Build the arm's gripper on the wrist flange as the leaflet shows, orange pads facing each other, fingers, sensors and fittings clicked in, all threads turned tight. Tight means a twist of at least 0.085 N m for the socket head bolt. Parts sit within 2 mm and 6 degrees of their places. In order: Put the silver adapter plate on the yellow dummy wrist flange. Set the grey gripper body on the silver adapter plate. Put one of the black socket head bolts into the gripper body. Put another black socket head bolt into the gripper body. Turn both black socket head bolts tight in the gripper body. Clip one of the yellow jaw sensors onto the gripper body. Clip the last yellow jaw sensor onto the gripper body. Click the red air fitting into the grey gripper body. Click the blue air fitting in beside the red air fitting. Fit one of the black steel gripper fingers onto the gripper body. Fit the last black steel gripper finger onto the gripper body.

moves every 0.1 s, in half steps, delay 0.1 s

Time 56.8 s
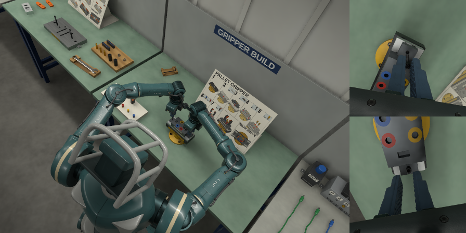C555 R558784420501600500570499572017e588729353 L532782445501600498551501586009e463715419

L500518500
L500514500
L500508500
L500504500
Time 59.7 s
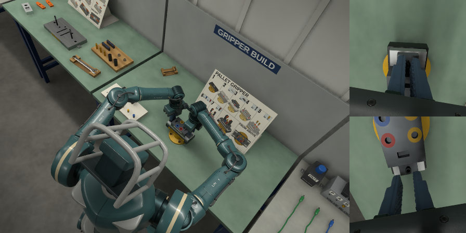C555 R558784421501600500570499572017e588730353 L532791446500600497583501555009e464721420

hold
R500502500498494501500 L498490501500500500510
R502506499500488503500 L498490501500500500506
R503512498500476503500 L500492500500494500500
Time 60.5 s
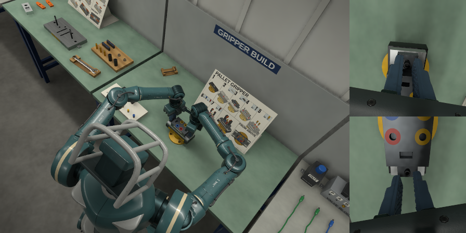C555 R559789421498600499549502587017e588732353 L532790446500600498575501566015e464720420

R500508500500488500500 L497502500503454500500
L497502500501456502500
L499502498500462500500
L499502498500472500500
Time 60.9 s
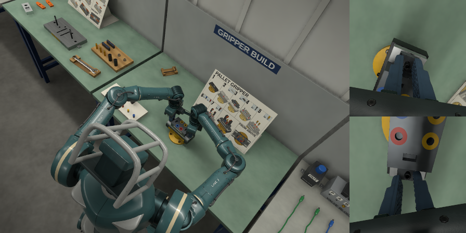C555 R559790421499600499542501591017e588732353 L531790446500600499549501587015e463719420

L498502501500482500500
hold
L500500500
hold
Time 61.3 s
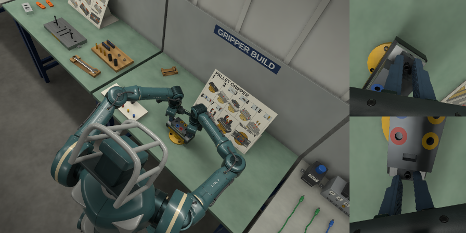C555 R559790421499600499542501591017e588732353 L531791446500600499538501592015e463718420

hold
R500500500500502500482 L500500500500502500485
R502500499500506500500 L500500500500506500500
R500500497500520500500 L501500502500520500500
R498500497500538500500 L501500502500538500500
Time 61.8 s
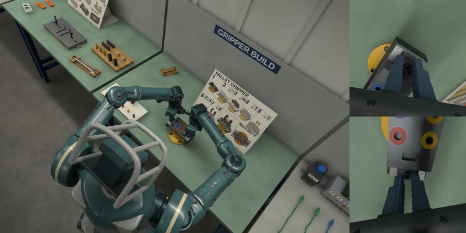C555 R559790421499600500546501589008e588732352 L531791446500600499542501591015e463719420

R496500495500562500500 L501500502500562500500
R496500495498582501500e502498499 L502500503500584500500e504504499
R494500495498596501500 L505500504500596500500
R494500495498602501500 L507498502500600500500
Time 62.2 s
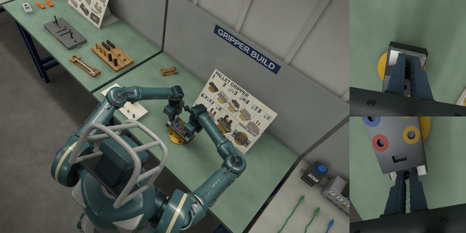C555 R558790420499600500584501554007e588732352 L532791446500600499582501557009e464720420

R495500496498588501500e500498500 L506498501500588500500
R495500496498566501500 L504498499500566500500
R496500498498536501500 L503498500500538500500
R498500497498512501500
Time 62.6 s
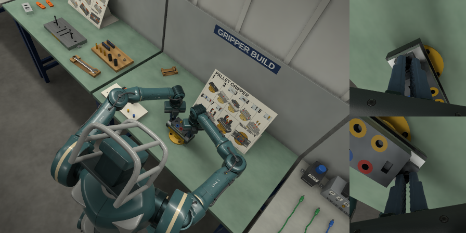C555 R558790420499600500600501498007e588732352 L533791447500600499600500502009e464722419

hold
hold
R499500498500490500510 L500498500500490500510
R499500498500476500505 L500498500500478500504
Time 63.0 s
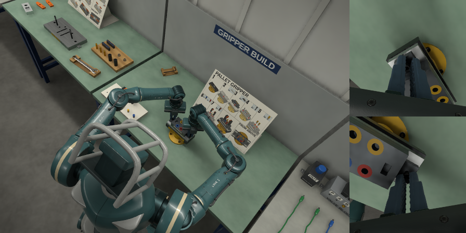C555 R558790420499600500600501496007e588732352 L533791447500600499600500501009e464722419

R502500499498448501500 L497500500500450500500
R506500501498420501500 L496502498500420500500
R504500502500400500500e502494499 L493500498500402500500
R505500504502392499500 L493500498500394500500
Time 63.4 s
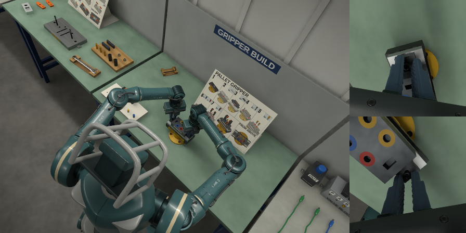C555 R558790420498600499591502542012e588732352 L532790447500600499589500545013e464720420

R504498505500388500500 L494500495500388500500
R502500506500390500500 L496500495501388502500
R502502506500402500500 L498500494501402502500e505480494
R502500503500420500500 L501500494500420500500
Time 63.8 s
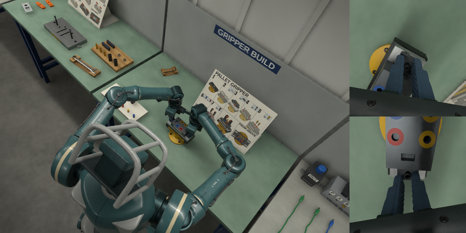C555 R559790421499600499531501595012e588733353 L531791446500600499527501596013e464717419

R501500502500454500500 L499500498500454500500
L499502498500486500500
R500500500500498500500 L500500500
hold
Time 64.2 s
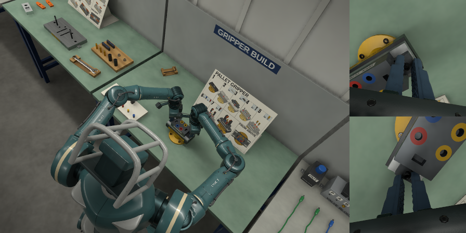C555 R559790421499600499502501600012e588733353 L531791445500600499498501600013e464716419

R500500500501502502487 L500500500500502500487
R500500500500510500500 L500500500500508500500
R500500497500522500500 L501500502500522500500
R499500496500550500500e503492498 L501500504500550500500
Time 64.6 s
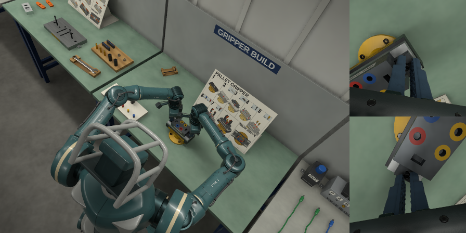C555 R559790421498600499508501600008e588733353 L531790445500600499504501600008e464716419

R499500496500578500500 L502500506500578500500
R498500494497598500500 L504500505500598500500
R495500494498608501500 L505500506500608500500
R495500494500610500500e503494498 L505500504500612500500
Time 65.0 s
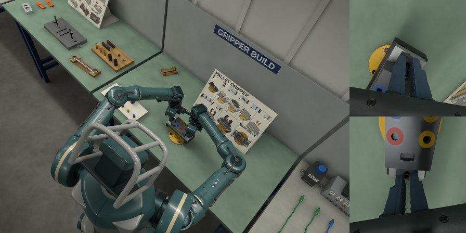C555 R559790421499600500565501576008e588733352 L531790446500600499562501579008e464719419

R495500496498608501500e500492500 L505500504500608500500
R495500496498598501500 L507500502499596498500
R495500496498580501500 L506500501500580500500
R496500498498548501500 L503500500500548500500
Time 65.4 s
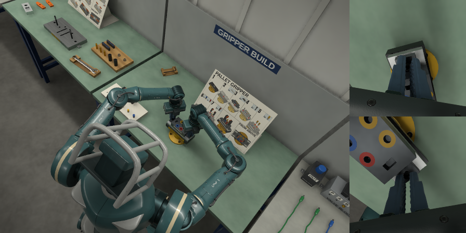C555 R558790420499600500600501510008e588732352 L533791447500600499599500514008e464722420

hold
L500500500500502500500
hold
R499500498498498501510 L500500500500498500510
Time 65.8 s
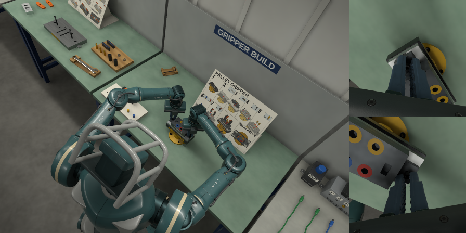C555 R558790420499600500600501496008e588732352 L533791447500600499600500500008e464722420

R499500498498490501505 L500500500500490500505
R500500497500478500500 L500500500500478500500
R503500500500450500500 L499500498500450500500
R504500502500420500500e500496500 L496500498500422500500
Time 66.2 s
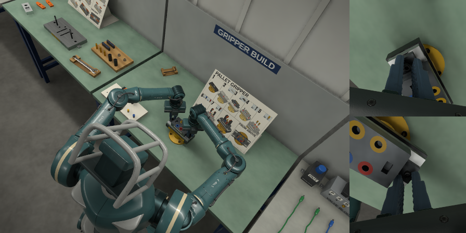C555 R558790420499600500600501509013e588733352 L533791447500600499599500513013e464722420

R505500504500402500500 L493500498500402500500
R505500504500392500500 L493500498500392500500
R504500505500388500500 L495500496500390500500
R504500505500390500500e498496501 L498500494500392500500
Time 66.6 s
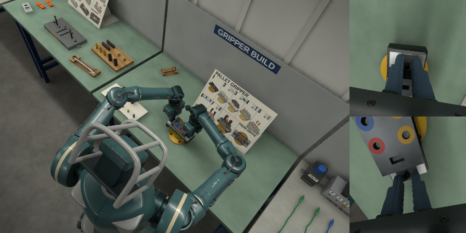C555 R559790420498600499566502575013e588733353 L531791446500600499563501578013e463719420

R502500506500402500500 L498500494500402500500
R501500504501422502500 L499500496500420500500
R501500502501454502500 L499500498500452500500e505490496
R501500502502484499500
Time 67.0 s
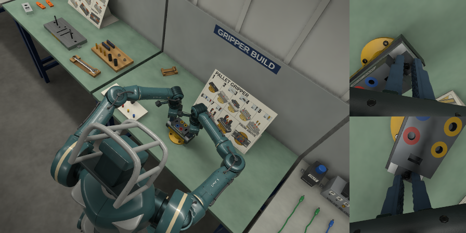C555 R559790421498600499505501600013e588733353 L531791445500600499501501600013e463717419

hold
hold
R499500498500510500487 L500500500500510500487
R499500498500522500500 L498500501500522500500
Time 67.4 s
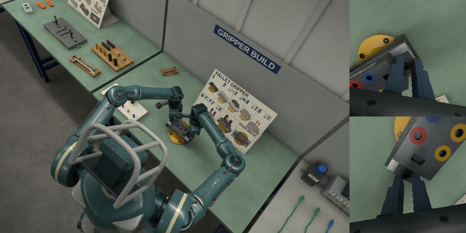C555 R559790421499600500503500600013e588733353 L531790445500600499499501600012e463716419

R499500498498550501500 L500500503500550500500
R499500496498580501500e502496499 L499500506500578500500
R498500494500598500500 L502500506500598500500
R496500495500606500500 L502500506500608500500
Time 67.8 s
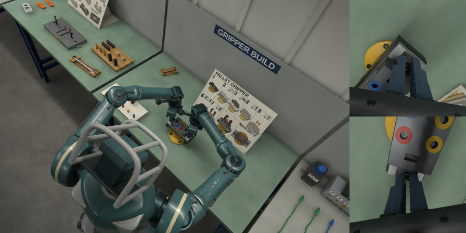C555 R559790421498600500547501588007e588732352 L531791446501600499544501590009e463718420

R495500496498612501500e502496499 L504500505500612500500
R495500496498610501500 L505500504501608502500
R493500498498598501500 L505500504500598500500
R494500499498580501500 L504500502500580500500
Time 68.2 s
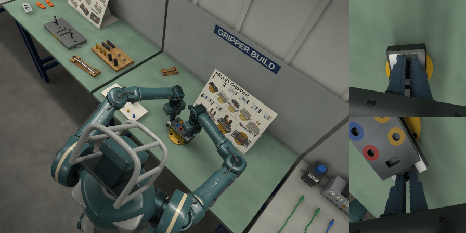C555 R558790420498600500597502525007e588732352 L532791447500600499596500529009e464722420

R496500498500546500500 L501500502500546500500
R497500500500516500500 L501500502500516500500
hold
hold
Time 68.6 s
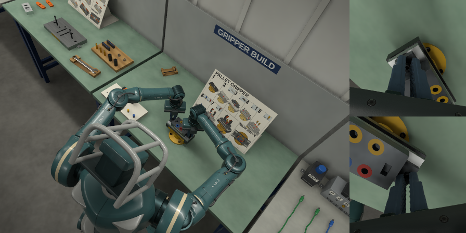C555 R558790420499600500600501496007e588733352 L533791447500600498600500499009e464723420

R499500498498490501510 L498500501502490499510
R500500500498476501505 L498500501502476499504
R503500500500448500500e502492499 L497500500500450500500
R503500500500420500500 L496500498500422500500
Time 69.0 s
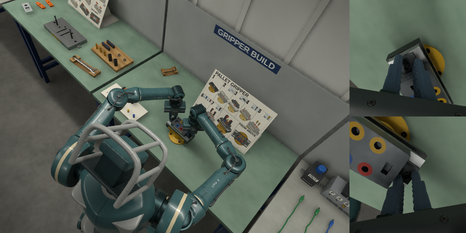C555 R557790420498600499600502509012e588732352 L532791447500600499599500513013e464722420

R506498501500402500500 L495500496500402500500
R505500504500392500500 L495500496500392500500e502484499
R506500505502390499500 L496500495500388500500
R504500505502390499500 L498500494500390500500
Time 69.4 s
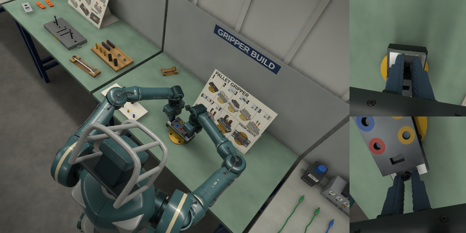C555 R559790421498600499566502575012e588732353 L531791446500600499563500578013e463719420

R502500506500402500500e498496501 L498500494500402500500
R501500504500420500500 L499500496500420500500
R501500502500454500500 L499500498498454501500
R500500500500484500500 L499500498
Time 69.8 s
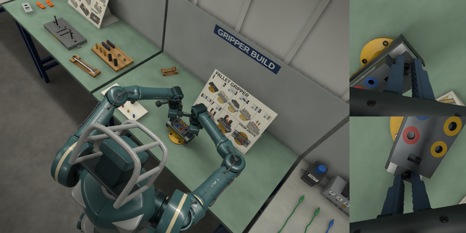C555 R559790421499600499505501600012e588732353 L531791445500600499501501600013e463717419

L499502498500498500500
L500500500
hold
R500500500500502500487 L500500500500502500487
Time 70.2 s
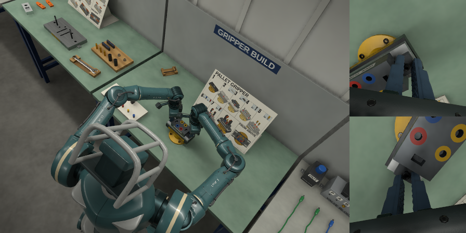C555 R559790421499600499502501600012e588732353 L531791445500600499498501600013e463717419

R500500500500510500500 L500500500500510500500
R500500500500522500500 L501500502500522500500
R499500498500550500500 L501500504500550500500
R500500497500580500500 L501500504500578500500
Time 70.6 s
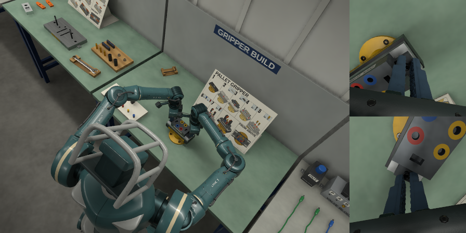C555 R559790421499600499515501599008e588733353 L531791445500600499512501599008e463718419

R498500497500598500500e502496499 L504500505500598500500
R498500497500608500500 L504500505500608500500
R495500496498612501500 L505500504500612500500
R495500496500610500500e502496499 L505500504500610500500
